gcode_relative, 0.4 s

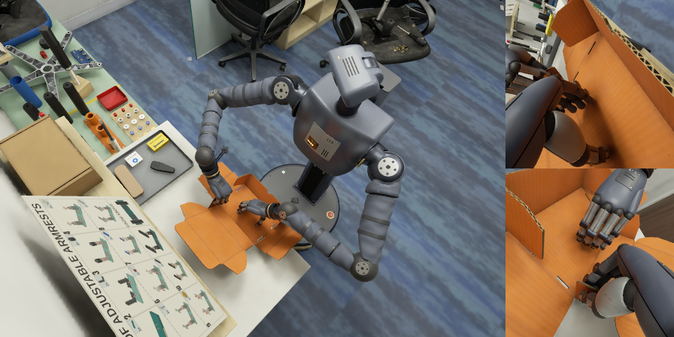R 458 -172 792, 21 0 -98, -10 99 -3, 0, tips 16 40 124, 21 52 126, 4 51 125, -12 49 122, -28 49 109. L 417 -31 759, 43 -4 -90, 3 100 -3, 66, tips 15 -6 124, 21 -87 126, 4 -87 125, -12 -88 121, -28 -89 109. Base. Camera 763 204 2015, -36 -28 -89, -71 70 7

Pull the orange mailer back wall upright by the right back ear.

T1 G91 G1 X-8.7 Y4.0 Z-4.2 A1.0 B-4.1 C-5.0 S0.0
T2 G91 G1 X0.0 Y0.0 Z0.0 A0.0 B0.0 C0.0 S68.7
T2 M100 (index) -0.1 -0.2 -1.3
